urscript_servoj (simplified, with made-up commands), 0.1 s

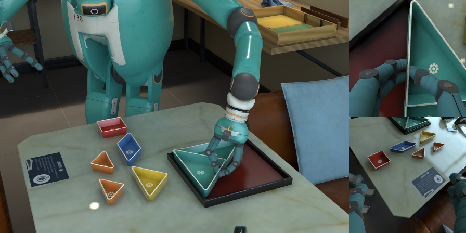R joints 42 37 -24 103 85 -81 34, 438 -51 939, 0 73 -68, 97 16 17, 126, tips 0 -75 146, 12 74 147, -12 74 147. L joints 23 63 -19 59 -97 63 -107, 448 564 737, 27 -18 -95, 0 -98 18, 0, tips 0 7 144, 12 -6 146, -12 -7 146. Torso joints 487. Base. Camera 1499 909 1441, -82 -37 -44, -40 92 -3
right: servoj([0.7333, 0.6400, -0.4105, 1.7999, 1.4829, -1.4063, 0.6010])
right: rq_move(0)
right: set_thumb([0.000, -0.075, 0.146])
right: set_index([0.012, 0.074, 0.147])
right: set_middle([-0.012, 0.074, 0.147])
left: servoj([0.4096, 1.0928, -0.3331, 1.0361, -1.6892, 1.1074, -1.8599])
left: rq_move(255)
left: set_thumb([0.000, 0.007, 0.144])
left: set_index([0.012, -0.006, 0.146])
left: set_middle([-0.012, -0.007, 0.146])
set_torso([0.487])
set_base([0.000, 0.000, 0.0000])

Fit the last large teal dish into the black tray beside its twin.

left: servoj([0.4136, 1.0793, -0.3379, 1.0142, -1.6899, 1.0971, -1.8751])
left: set_thumb([0.000, -0.021, 0.125])
left: set_index([0.012, 0.015, 0.133])
left: set_middle([-0.012, 0.015, 0.133])
set_base([0.000, 0.000, 0.0001])
